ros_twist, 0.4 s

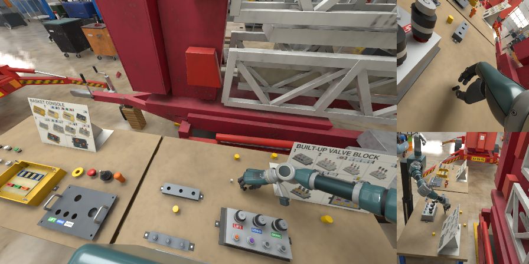R 400 -184 50, 1 0 -100, 7 100 1, 21, tips 15 29 125, 24 65 125, 6 65 125, -10 40 66, -22 39 59. Base. Camera 130 10 735, 64 13 -76, 19 -98 0

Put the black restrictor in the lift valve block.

twist: {linear: {x: -0.001, y: 0.001, z: -0.035}, angular: {x: 0.00, y: 0.00, z: 0.00}}
gripper: {position: 0.016}
thumb: {thumb_x: -0.001, thumb_y: 0.011, thumb_z: 0.000}
index: {index_x: 0.000, index_y: -0.008, index_z: 0.000}
middle: {middle_x: 0.000, middle_y: -0.007, middle_z: 0.000}
ring: {ring_x: 0.000, ring_y: 0.000, ring_z: 0.000}
little: {little_x: 0.000, little_y: 0.000, little_z: 0.000}
cmd_vel: {linear: {x: 0.000, y: 0.000}, angular: {z: 0.000}}
